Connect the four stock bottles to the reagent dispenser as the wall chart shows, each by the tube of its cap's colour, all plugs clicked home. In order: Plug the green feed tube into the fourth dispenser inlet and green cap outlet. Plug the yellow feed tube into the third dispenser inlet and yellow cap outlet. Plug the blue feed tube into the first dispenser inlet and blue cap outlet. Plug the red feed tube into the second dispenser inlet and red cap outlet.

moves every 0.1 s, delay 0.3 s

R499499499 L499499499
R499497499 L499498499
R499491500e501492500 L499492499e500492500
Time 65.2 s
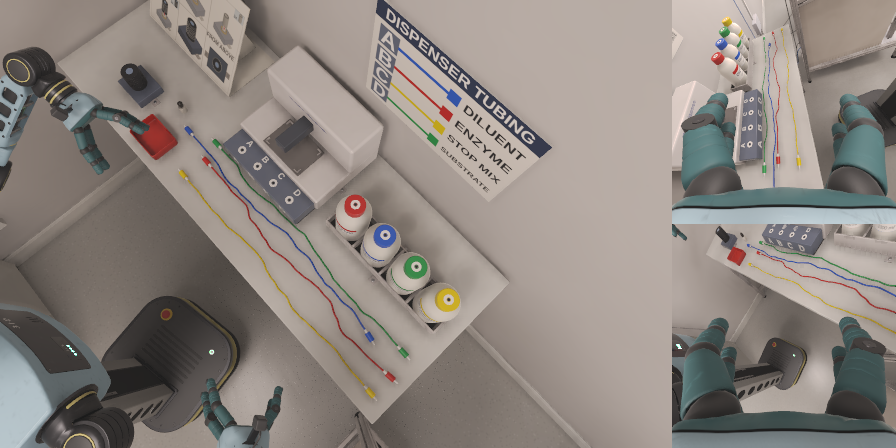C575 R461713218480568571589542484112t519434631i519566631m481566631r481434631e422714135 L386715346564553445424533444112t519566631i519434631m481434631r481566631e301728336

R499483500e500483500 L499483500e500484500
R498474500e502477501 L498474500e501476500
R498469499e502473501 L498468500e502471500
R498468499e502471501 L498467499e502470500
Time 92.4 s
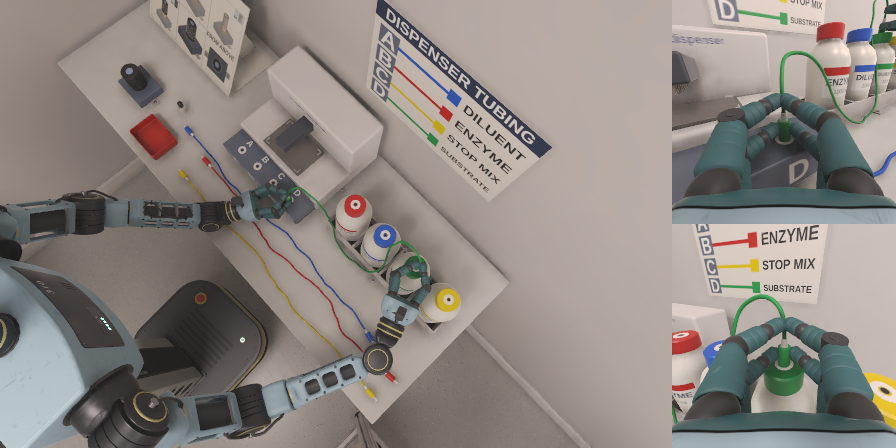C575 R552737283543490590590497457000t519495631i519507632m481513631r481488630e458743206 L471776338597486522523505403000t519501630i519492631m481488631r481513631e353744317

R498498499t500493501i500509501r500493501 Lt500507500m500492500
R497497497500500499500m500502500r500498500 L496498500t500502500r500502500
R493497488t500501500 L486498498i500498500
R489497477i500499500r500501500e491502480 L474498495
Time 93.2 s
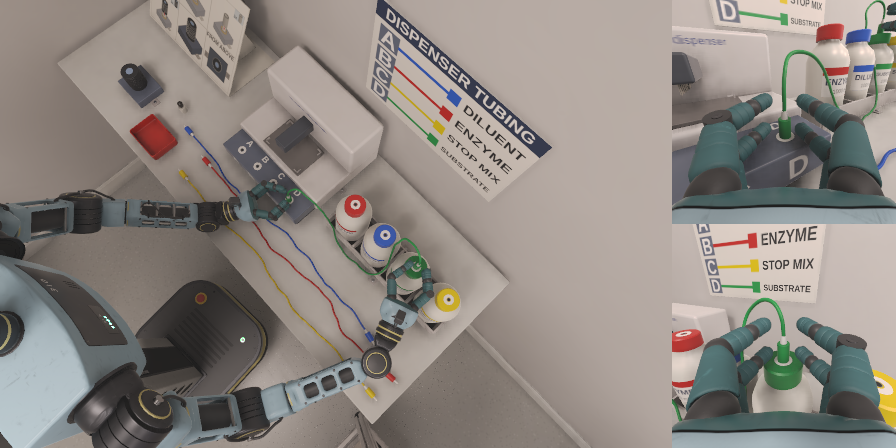C575 R551737280543490590590498457025t519480631i519521631m481520631r481479631e456744203 L468776338597486522523505403024t518520631i519480631m481477631r481521631e349745317

R489497441476482498500 L441478497509507526500
R493500448474480498500 L449477499511508529500
R495502455473478498500 L455479502512507530500
R496504460473477497500 L458482507512505531500
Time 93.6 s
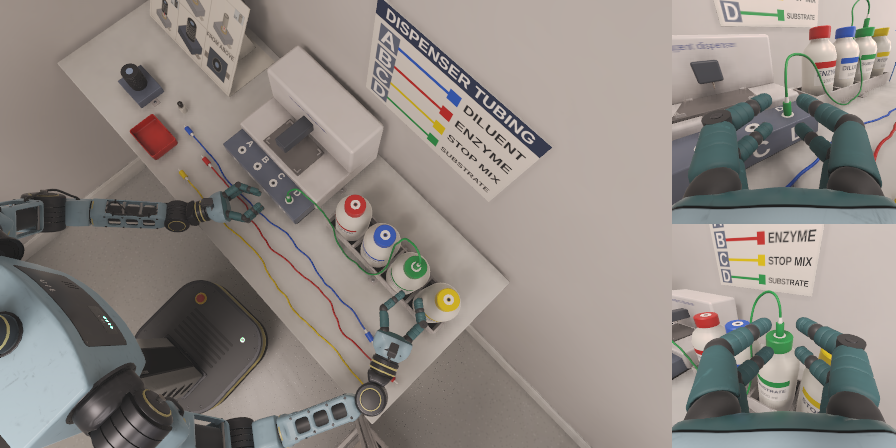C575 R545736261537500593593492463024t519480631i519520631m481520631r481480631e453742187 L449773335598498519519511402024t518520631i519480631m481479631r481520631e324745317

R496505463473477497500 L460485513511503532500
R496507465473478496500 L461488517509502533500
R495509467473479495500 L463489519507504533500
R494511468472480494500 L464491520506506533500
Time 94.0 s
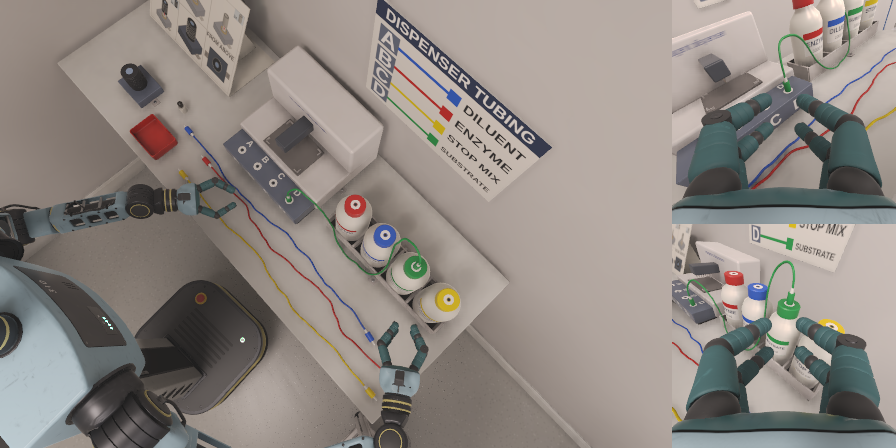C575 R543737246515527595598483490024t519480631i519520631m481520631r481480631e461730175 L434766335595529513505527404024t518520631i519480631m481480631r481520631e309745305

R492514468471482493500 L464492522504509533500
R491516468470483492500 L464494524502512532500
R490519468469485491500 L464496525500515531500
R488521469469487491500 L465498526499518530500
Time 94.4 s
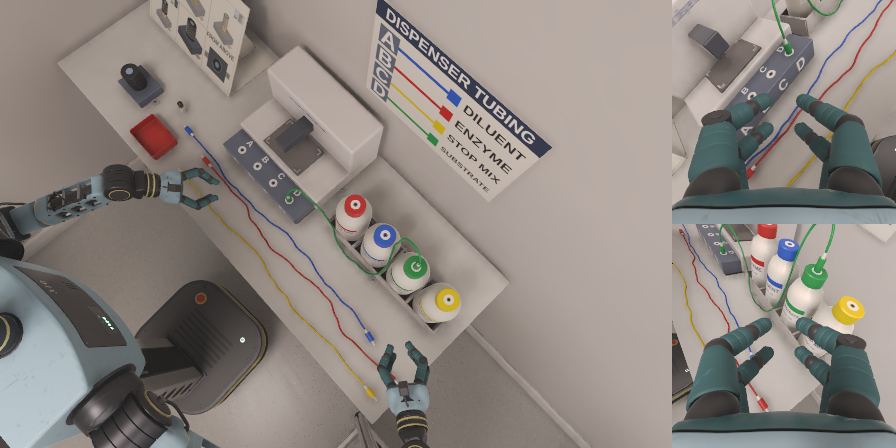C575 R541741235495554584596479519024t519480631i519520631m481520631r481480631e469718171 L422764340579560513489535407024t518520631i519480631m481480631r481520631e306743308

R486524470469489490500 L466501527499520529500
R485527471469490490500 L466503529499521528500
R484531472468490491500 L466507530500521527500
R483534474469489492500e497488491 L466511530501521527500
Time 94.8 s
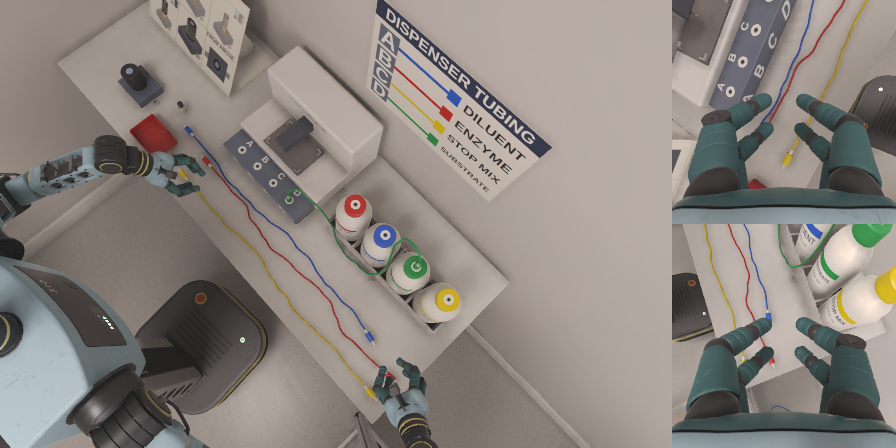C575 R538748224489579560589481542024t519480631i519520631m481520631r481480631e472709167 L410763347555583504463528411024t518520631i519480631m481480631r481520631e308735324

R483536477472489494500e499487493 L469515527502518525500
R484536481476490495500 L473518523503515523500
R488533486484493497500 L480519517503510516500
R492527491 L486519512503505510500
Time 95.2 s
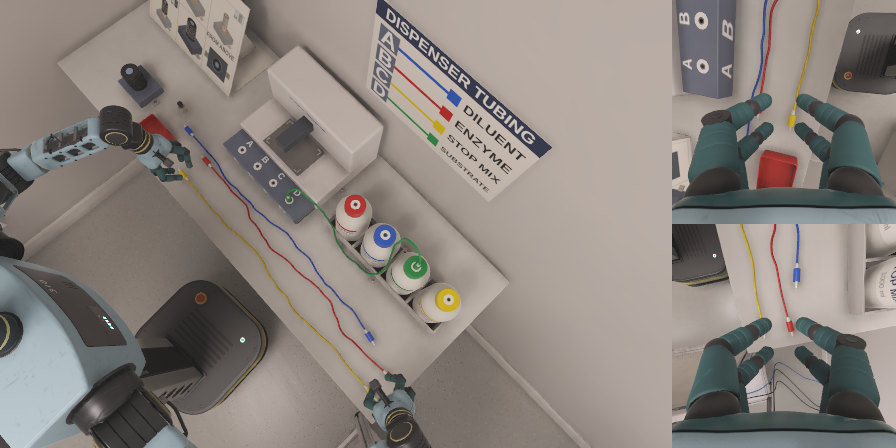C575 R534759214493596527581490558024t519480631i519520631m481520631r481480631e469706164 L399765357527596494437513424024t518520631i519480631m481480631r481520631e313729336

R495517494 L492514506
R497508497499500500500
hold
hold
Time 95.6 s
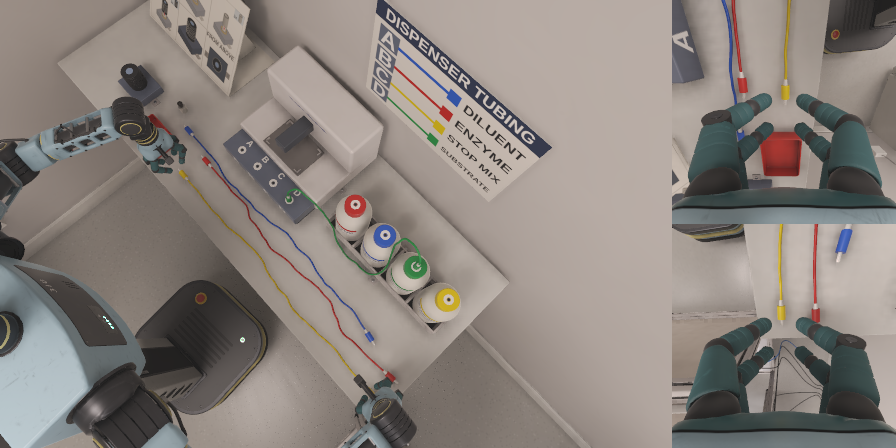C575 R530770208496600505575500566024t519480631i519520631m481520631r481480631e469704162 L391772363506600494425501433024t518520631i519480631m481480631r481520631e317726339

hold
hold
hold
R494505505 L503505495
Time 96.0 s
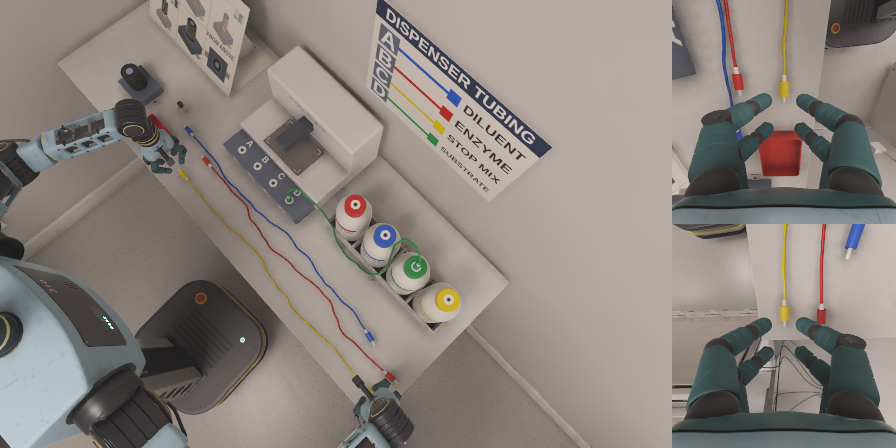C575 R529772207496600504575500566024t519480631i519520631m481520631r481480631e469704162 L390774364504600495425500433024t518520631i519480631m481480631r481520631e317726339

R490513510 L507512490
R487525514 L511524486
R487534514 L512533486
R490542511501499499500 L509540488
R493544508 L505542492
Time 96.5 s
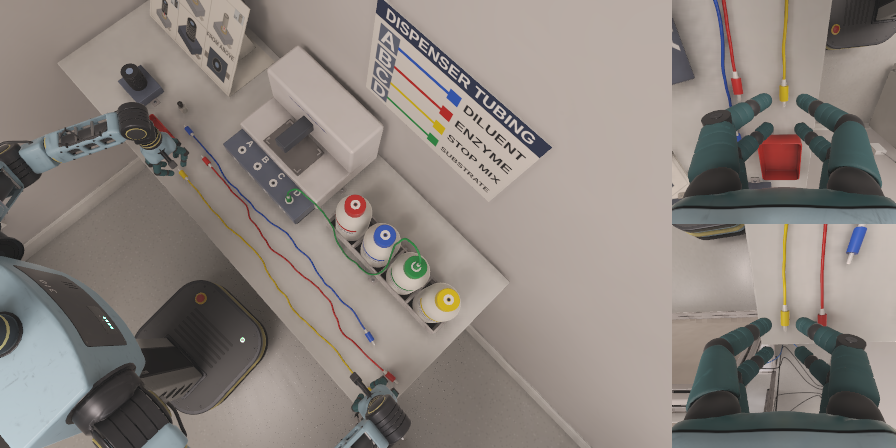C575 R528775209496600504575501566024t519480631i519520631m481520631r481480631e469705163 L392776362504600495425500433024t518520631i519480631m481480631r481520631e317727339

R495538504 L501536496
R497528502 L499527498
R498517500 L499517499
R499509500 L499509500
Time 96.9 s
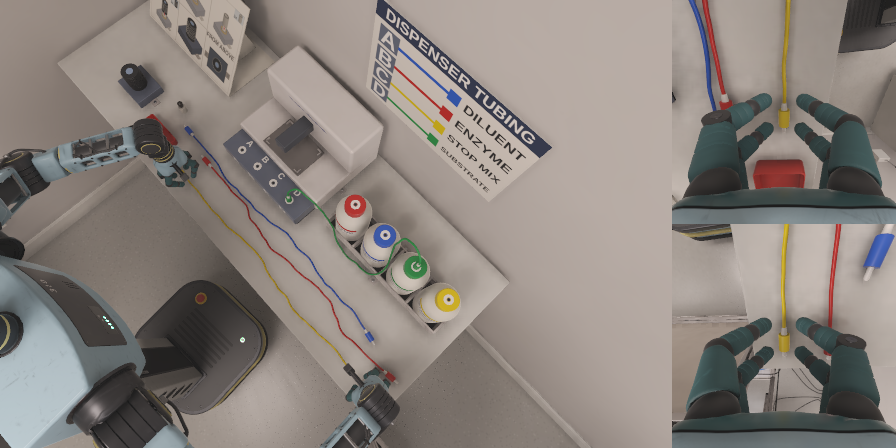C575 R525789213496600504575500567024t519480631i519520631m481520631r481480631e470709165 L395789359504600495425500433024t518520631i519480631m481480631r481520631e320732336

R499504500 L499504500
hold
Lr500500501
Rt500504500i500495500m500496500r500504500 Lt500496500i500505500m500504501r500497501
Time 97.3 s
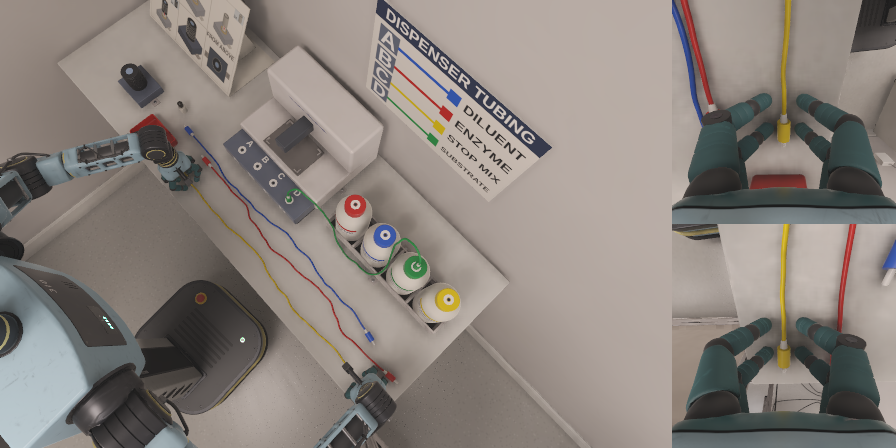C575 R525794213496600505574500567024t519480631i519520631m481520631r481480631e469713167 L395794358504600496425500434024t518520631i519480631m481480631r481520631e321733334

hold
Rt500504500i500495500m500496500 L499503500t500496500i500505500r500496500
Rt500504500i500495500m500496500r500504500 Lt500496500i500505500m500505500r500495500
Rt500504500i500495500m500496500r500504500 Lt500496500i500505500m500506500r500495500
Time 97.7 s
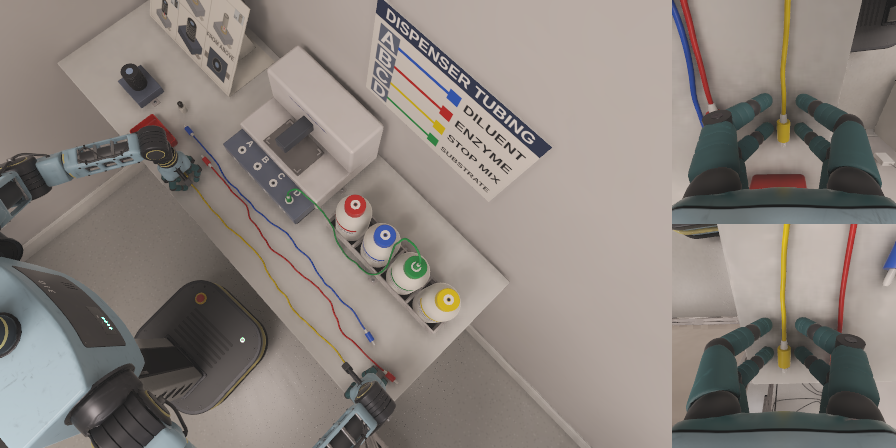C575 R525794213497600504574500567020t519482631i519518631m481519631r481480631e469713168 L395794358504600496425500433021t518519631i519481631m481481631r481520631e321733334

Rt500504500i500495500m500496500 Lt500496500i500505500r500495500
Rt500504500i500495500m500496500r500498500 Lt500496500i500505500m500506500r500495500
Rt500504500i500495500m500496500 Lt500496500i500505500m500506500r500495500
Rt500504500i500495500m500496500 Lt500496500i500505500m500501499r500500499
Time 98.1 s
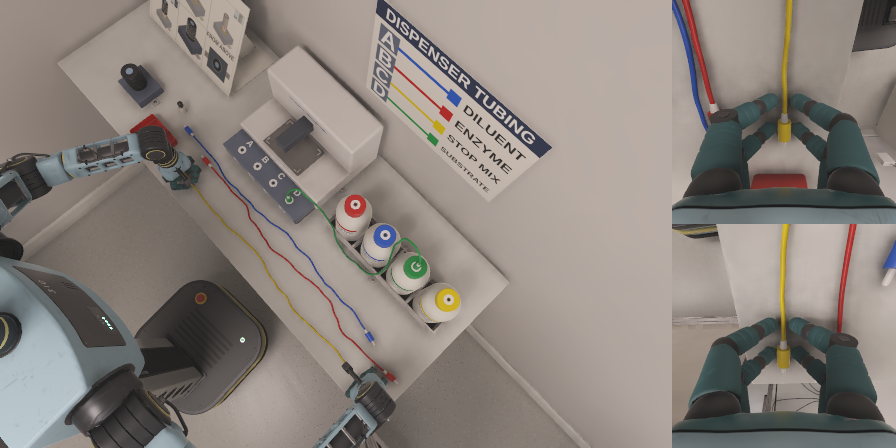C575 R525794213497600504574499567010t519486631i519513631m481516631r481484630e469713168 L395794359504600496425501434010t518514631i519487631m481484631r481516631e321733334

Rt500504500i500495500m500501500r500498501 Lt500496500i500505500m500501499r500501500
Rt500505500i500495500r500498501 Lt500495500i500505500
Rt500506500i500494500 Lt500495500i500506499
Rt500507499i500493499 Lt500494499i500507499m500500501
